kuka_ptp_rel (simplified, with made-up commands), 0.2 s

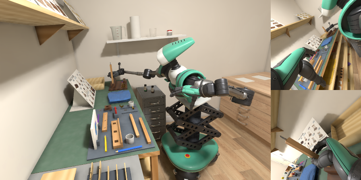R joints 73 61 -21 40 142 -80 8, 637 -496 916, 12 99 1, 99 -12 -3, 21, tips 14 28 125, 24 64 126, 6 64 126, -10 43 56, -21 38 54. L joints -56 45 105 112 155 -90 -63, 290 432 952, 28 -40 -87, -49 72 -49, 96, tips 15 12 123, 21 -106 124, 4 -106 125, -13 -107 122, -28 -104 102. Torso joints 74. Base. Camera 652 1146 1315, -14 -93 -34, -98 18 -8

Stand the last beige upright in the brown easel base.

R: GRIP(22.4)
R: SET_thumb({thumb_x 0.9, thumb_y 1.4, thumb_z 0.0})
R: SET_index({index_x 0.0, index_y 1.4, index_z 0.0})
R: SET_ring({ring_x 0.2, ring_y -1.2, ring_z 4.4})
R: SET_little({little_x -0.5, little_y 0.8, little_z 2.9})
